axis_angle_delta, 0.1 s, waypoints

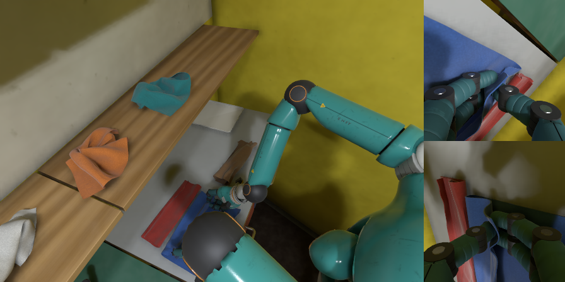R 540 -114 842, 69 4 -72, -72 -2 -69, 0, tips 0 -5 146, 12 4 147, -12 4 148. L 534 94 848, 72 6 -69, 56 55 63, 0, tips 0 2 146, 12 -5 147, -12 -8 148. Base. Camera 236 279 1659, 40 -58 -71, -86 -50 -7

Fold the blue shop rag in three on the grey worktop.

right position: -0.2 -0.1 0.0; rotation: -0.10 -0.94 -0.32 1.5; gripper: 0.1; thumb: 0.0 1.5 -0.7; index: 0.0 -1.1 -0.6; middle: 0.0 -1.3 -0.6
left position: -0.4 0.1 0.0; rotation: 0.48 -0.86 -0.20 1.0; thumb: 0.0 -1.4 -0.8; index: 0.0 1.1 -0.5; middle: 0.0 1.5 -0.7
base: 0.0 0.0 0.0
